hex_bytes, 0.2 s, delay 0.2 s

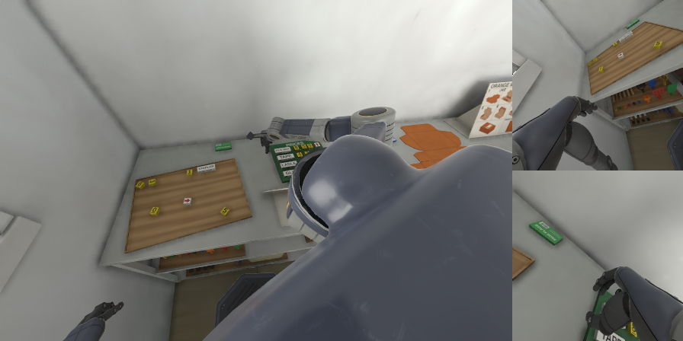R 49 616 626, 3 100 0, -21 0 98, 39, tips 15 21 124, 23 75 125, 6 74 125, -10 40 66, -22 39 59. L -326 553 -59, 0 100 0, 46 0 -89, 96, tips 15 12 123, 21 -106 124, 4 -106 125, -13 -107 122, -28 -104 102. Base. Head -47 52. Camera 707, 0 79 61, 100 0 0

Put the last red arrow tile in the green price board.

A5D6DB7F87EE7B883B8DC800800800800800800800800800800800800800800800800800800800800800000800800800800800800800800800800800800800800800800800800800800
